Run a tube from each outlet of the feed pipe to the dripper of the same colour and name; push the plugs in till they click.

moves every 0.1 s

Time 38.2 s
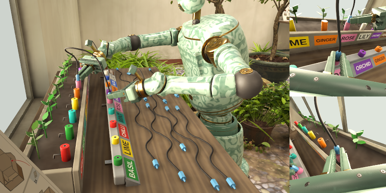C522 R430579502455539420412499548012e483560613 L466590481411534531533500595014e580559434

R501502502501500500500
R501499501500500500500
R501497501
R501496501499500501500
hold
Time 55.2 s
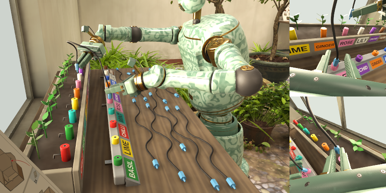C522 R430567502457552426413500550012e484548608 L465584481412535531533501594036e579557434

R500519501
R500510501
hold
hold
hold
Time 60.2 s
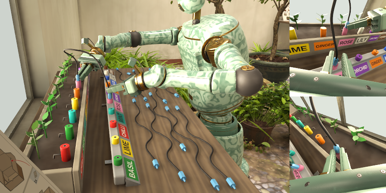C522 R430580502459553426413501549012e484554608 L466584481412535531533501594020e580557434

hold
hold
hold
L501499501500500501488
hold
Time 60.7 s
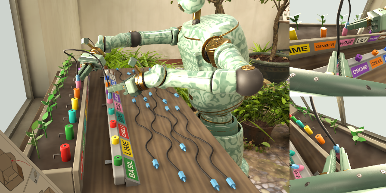C522 R430580502459553426413501549012e484554608 L466584481411535530533501594007e580557434

L502499501500500500500
L502499501
hold
hold
L501503501500500499500
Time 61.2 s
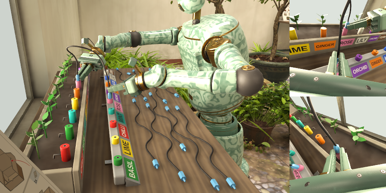C522 R430580502459553426413501549012e484554608 L466584481411535530533501594007e580557434

L502507501499500498500
L502511501499500497500
L502515501499500496500
L502519500500499495500
L502522500500499494500
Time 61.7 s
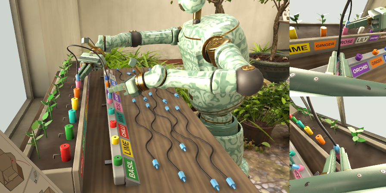C522 R430579502458553426413501550012e484554608 L466584481411535530532502595007e580557434

L502524501
L502525501499500493500
hold
L502524500
L501518500500500494500
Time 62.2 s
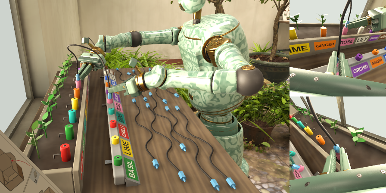C522 R430579502458553426413501550012e484554607 L466584481411535530533502594007e580557434

L501511501500500496500
L501504501500500498500
L501499501500500498500
L501498501
L502498502500500499500
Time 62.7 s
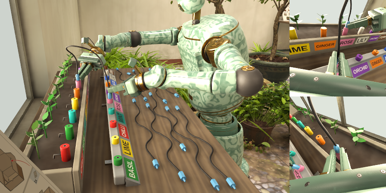C522 R430579502459553426413501549012e484554608 L466584481411535530533501594007e580557434

hold
hold
hold
L501499501500500500529
hold
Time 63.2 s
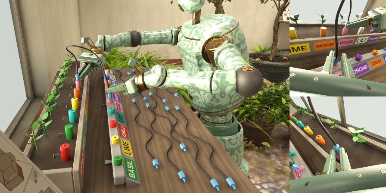C522 R430579502459553426413501549012e484554608 L466584481411535530533501595033e580557434

hold
hold
hold
hold
hold
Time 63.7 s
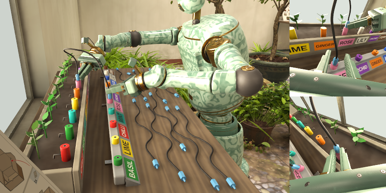C522 R430579502458553426413501549012e484554608 L466584481411535530533501595036e580557434

hold
R501495500499500501512
hold
hold
R500503501
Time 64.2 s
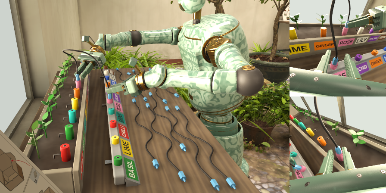C522 R430577502458552426413501549024e484553608 L466584481411535530533501595036e580557434

hold
hold
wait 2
L501499500
hold
R500499499499500501500
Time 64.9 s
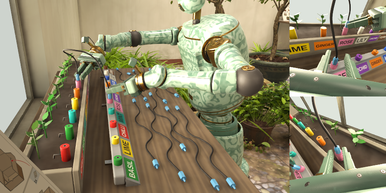C522 R430578502458552426413501549024e484553608 L466584481411535530533501595036e580557434

R498497496498501501500
R497497495498501501500
R499497497499500501500
hold
hold
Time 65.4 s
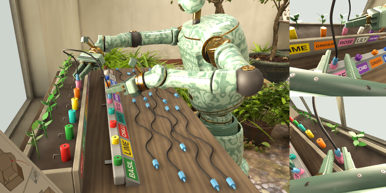C522 R429577500457550425413500550024e484554607 L466584481411535530533501595036e580557434

R500499500500500500476
hold
R501499500
hold
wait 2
R501501501500500502500
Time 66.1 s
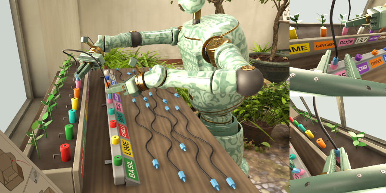C522 R429577500457550425413500550012e484554606 L466584481411535530533501595036e580557434

R501503501500500503500
R501506501
R500510501502500499500
R500514501503501498500
R500518501504501498500
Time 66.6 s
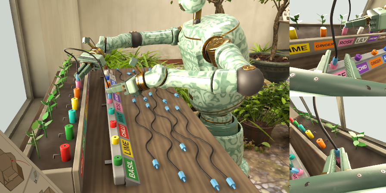C522 R429578500455548424414498550012e484555607 L466584481411535530533501595036e580557434

R500519501504500497500
R500521501505500497500
R500521501505500497500
R498502499500500500500
hold
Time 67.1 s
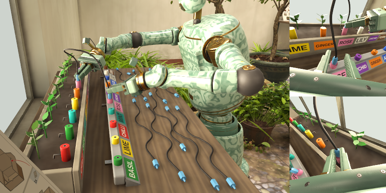C522 R429578500455547424414498550012e484556607 L466584481411535530533501595036e580557434

hold
hold
hold
R498505500502500500500
R498508500503500499500
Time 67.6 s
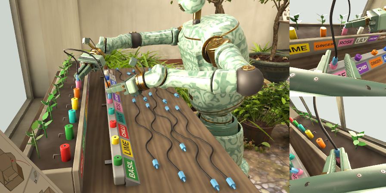C522 R429578500455548424413498550012e484555607 L466584481411535530533501595036e580557434

R498504500502500500500
R498500500501500500500
R498499500500500500500
L500500500
hold
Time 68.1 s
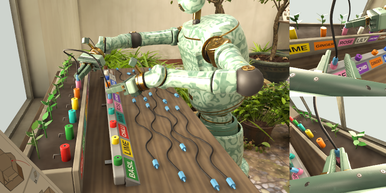C522 R429578500456548424413499550012e484555607 L466584481411535530533501595036e580557434

hold
R498499500500501501524
hold
hold
hold
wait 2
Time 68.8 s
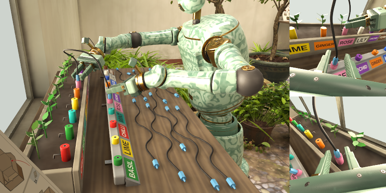C522 R428578500455548425414498550036e484555607 L466584481411535530533501595036e580557434

hold
R511493505 L505498499
R523485509501499500500 L510496497499500499500
R536480514503499500500 L515494497498501498500
R545481516504499500500e495481525 L519494497497502497500
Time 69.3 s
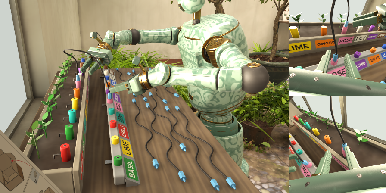C522 R440572505455550426413497550036e482552614 L471583480412537530534502594036e583555434

R550486517506498499500e497479523 L521493496495502496500
R553491517509497499500e499479517 L522493497493502494500
R552496517512496498500e502474509 L521494499491504491500
R548499515515495498500e504471502 L520495500489505489500
R538500510517495498500 L517496502487506488500
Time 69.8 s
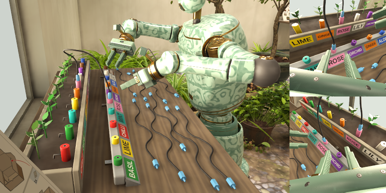C522 R465568513461564434410489543036e482539621 L482579479422555529541511591036e591550434

R527502506518495498500 L512498502486506488500
R518501504518495497500 L508499502487506487500
R513500502518495497500 L506499502487505487500
R509500503517495498500 L505499503486505487500
R505501506517495498500 L504500504486506487500
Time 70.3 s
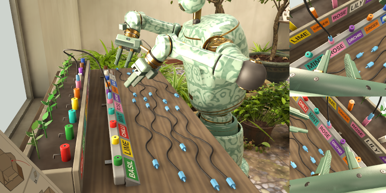C522 R473569515468582453407481531036e486528613 L486579480438576521553520582036e581552434

R502502513517495498500 L503501507486506487500
R501503520517494498500 L503502509486505488500
R499504528517495498500 L503502511486505488500
R498505534517495498500 L503502514486506487500
R496505540516495498500 L502502515486506487500
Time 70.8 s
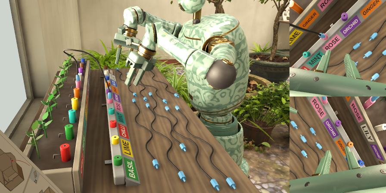C522 R472571529475595481404477513036e489523611 L487580486462593504569525568036e559553436

R495506545517495498500 L502503517486505487500
R494507550517495499500 L502503519486505487500
R493508553517496499500 L502503520486506487500
R493509557517496498500 L502503521487506488500
R493509559517496498500 L502503521487505488500
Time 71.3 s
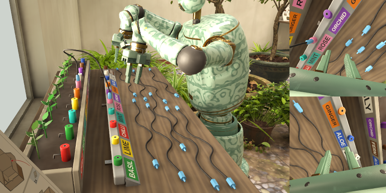C522 R468575557478597508402478498036e488520622 L488582497485597483581522554036e538544447

R492509559516496498500 L502503521488505489500
R492509559515496498500 L502503521488505489500e472474531
R492510559515496498500 L502504521488505489500e475471533
R491509559515496499500 L502503521488505489500e477472536
R491510559515496499500 L502504520489505489500e479474539
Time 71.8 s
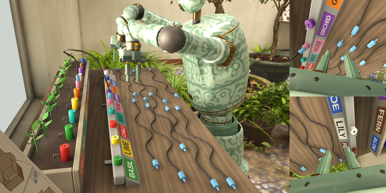C522 R463580588479592533403484485036e488519638 L488584508503592462590514542036e523530464

R492511558515496499500 L502505520489505490500e481477541
R492512557515496499500 L502507520489505490500e483483540
R492513557515496499500 L502508520489505490500e483490542
R493516555514497499500 L502510519490505490500e485493542
R493518551513497499500 L503513518491504491500e487496542
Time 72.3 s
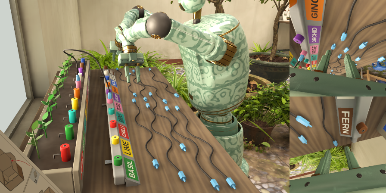C522 R459588618479581554404492474036e490523653 L489589518516581443595503531036e513522486

R495519538510497499500 L502515513493503493500
R497517525506498500500 L501514508495502496500
R499511511 L501509503
R500504503501500500500 L501503501500501500500
hold
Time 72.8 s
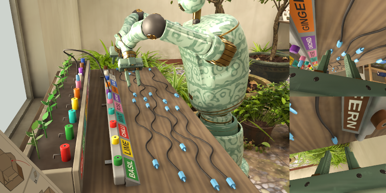C522 R457594627478577560404495471036e490528659 L489594521518576438596500528036e509524496

hold
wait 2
L500499500
L499500500
hold
R500500500
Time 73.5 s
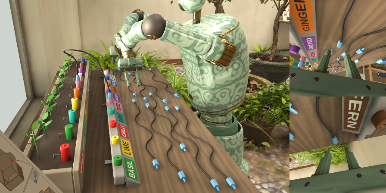C522 R457594627478577560404495471036e490528659 L488594521518577438596500528036e509524496

hold
L501499500
R501503500500500500484 L502503499500500500484
R502509501501501501500 L503510497
R501514502 L503516496
R500516503500501500500 L502517496
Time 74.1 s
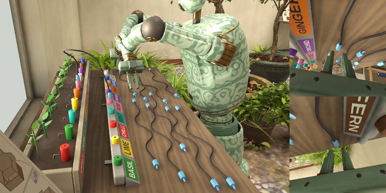C522 R457598627478576561404494472020e489531659 L489598520518577438596500528020e508527495

R500515503 L501514497
R500512502 L502512498
R501507501 L502507499
L501503500
R501500500
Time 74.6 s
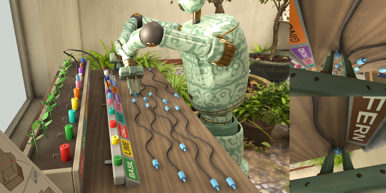C522 R457603628478576561404494473020e488534659 L490603520518577438596500528020e507531494

hold
hold
R500499500500500500480 L500499500500500500480
hold
hold
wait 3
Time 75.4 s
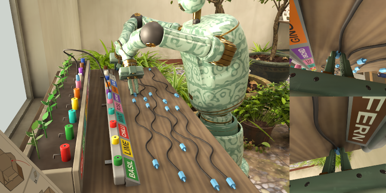C522 R457603628478576561404495473013e488534659 L489603520518577438596500528014e507531494

R501487500496502502500 L500487501504498502500
R501474499491505503500 L499474503507497505500e509485483
R502466497488508505500 L498465508510496507500
R502466496486509505500 L495463514512496508500
R501469494485510506500 L492464520513495508500
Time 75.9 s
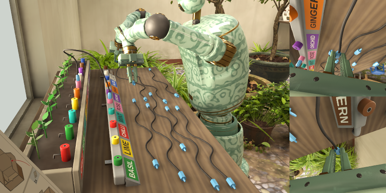C522 R457589627479586547402483487013e493528666 L487588524512587453594506535014e512523488

R502474493485510506500 L490469526514495508500
R503479491485510506500 L487474532514496509500
R504484489484510505500 L485478536513496509500
R505489488484509505500 L483481542513495509500
R504493487485509506500 L481484546514495509500e492505517
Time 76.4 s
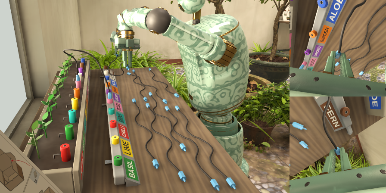C522 R459580621476594525404473511013e499525673 L479576543500597476589511545014e513519491

R504496486485510506500 L480487548514496509500
R504498486484510506500 L480490547514496509500
R504498487484510506500 L481491544514496509500
R504499488484509505500 L482492540514495509500
R503499490485509505500 L484493535514495509500
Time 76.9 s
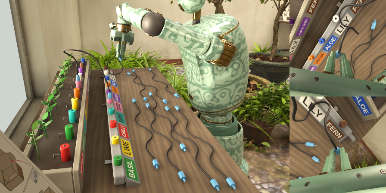C522 R461579614469595502412470537013e502528680 L468570566486599500582512556014e509522502

R501499492485509506500 L486494530514496510500
R500499493484509506500 L488495523514496510500
R500499494484510506500 L490496518514495509500
R498499496484510506500 L491497511514495509500
R497498498485509506500 L493498506513496509500
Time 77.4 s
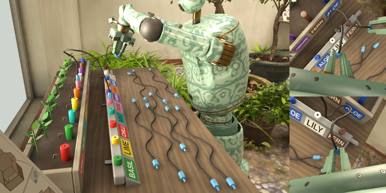C522 R460579611457589482424475560013e508535688 L462568576468592522575511565014e507527499

R496499499485509506500 L493499501513496509500
R495499500485509506500 L492499499514495509500
R492500499484509506500 L487499497514496508500
R490501498484510506500 L480499497513496508500
R486502497485510506500 L468499497513496508500
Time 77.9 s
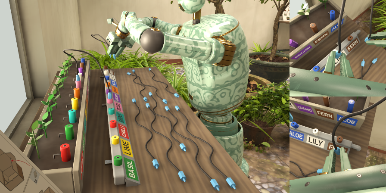C522 R456580610444576467439488578013e514542694 L453568575451578539568505573014e507536489

R482503495486508505500 L457499497512496508500
R479505493488507504500 L449501496510496507500
R479506493491506504500 L446503496508497506500
R481507493494504503500 L448506497506498505500
R483507493496503502500 L452508497504498504500
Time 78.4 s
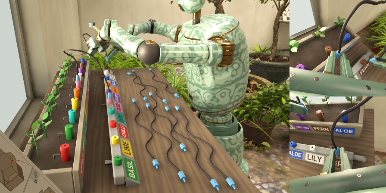C522 R445583607435566461448499585013e512546693 L426570573442566548564500577014e505548492

R488506494497501501500 L462509498
R493505496 L475508499
R497502498 L488504500
hold
hold
